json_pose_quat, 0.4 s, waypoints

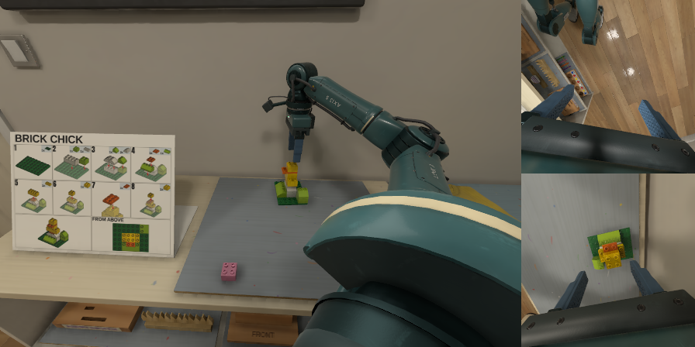R 380 -555 174, 0 1 -100, 69 -72 0, 72. L 282 306 276, 0 0 -100, 0 100 0, 110. Base. Head -49 32. Camera 88 -67 448, 56 -64 -53, -75 -66 0
{"right": {"position": [0.380, -0.555, 0.174], "rotation": [0.003, -0.927, -0.374, -0.002], "gripper": 0.072}, "left": {"position": [0.282, 0.306, 0.276], "rotation": [0.000, 0.000, 1.000, 0.000], "gripper": 0.110}, "base": [0.000, 0.000, 0.000], "head": [-0.851, 0.562]}

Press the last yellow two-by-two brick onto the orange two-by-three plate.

{"right": {"position": [0.360, -0.535, 0.199], "rotation": [0.004, -0.927, -0.374, -0.002], "gripper": 0.110}}
